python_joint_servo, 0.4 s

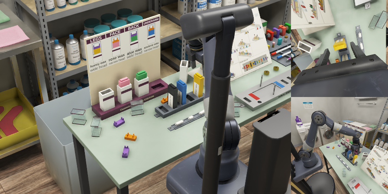R joints 29 38 74 -10 64 66, 500 -279 160, 0 -18 -98, -100 1 0, 70. Torso joints 510. Base. Camera -764 875 1245, 67 -45 -59, -57 -82 -2
arm.servo_j([0.498, 0.658, 1.290, -0.174, 1.116, 1.151])
arm.gripper.move(0.070)
torso.move(0.510)
base.move(0.000, 0.000, 0.000)

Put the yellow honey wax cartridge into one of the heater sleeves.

arm.servo_j([0.497, 0.670, 1.296, -0.176, 1.098, 1.156])
